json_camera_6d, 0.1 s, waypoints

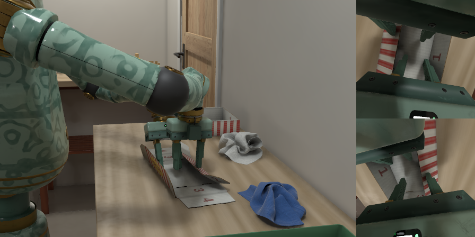R 24 119 1164, -4 97 23, 94 -4 33, 52. L -22 128 1213, 13 98 -17, -95 7 -31, 41. Base. Camera 443, 1 -97 -25
{"right": {"position": [0.024, 0.119, 1.164], "rotation": [-0.332, -0.235, 0.914, 0.942, -0.038, 0.333], "gripper": 0.052}, "left": {"position": [-0.022, 0.128, 1.213], "rotation": [0.289, -0.196, -0.937, -0.949, 0.073, -0.308], "gripper": 0.041}, "base": [0.000, 0.000, 0.000]}

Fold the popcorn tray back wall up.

{"right": {"position": [0.024, 0.104, 1.159], "rotation": [-0.333, -0.233, 0.914, 0.942, -0.039, 0.334], "gripper": 0.051}, "left": {"position": [-0.020, 0.139, 1.216], "rotation": [0.293, -0.191, -0.937, -0.947, 0.079, -0.312], "gripper": 0.041}, "base": [0.000, 0.000, 0.000]}
